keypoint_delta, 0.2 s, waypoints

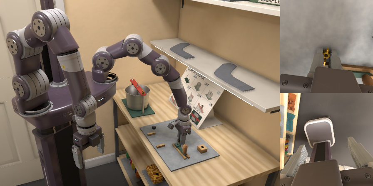R -181 623 688, 0 100 0, -63 0 -78, 94. L 245 861 1089, 0 100 0, 34 0 -94, 17. Base. Camera 882, 0 45 89, 100 -1 0

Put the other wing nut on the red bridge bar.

R500500500500500500500500500 L500496500494500517505501485 B500500500
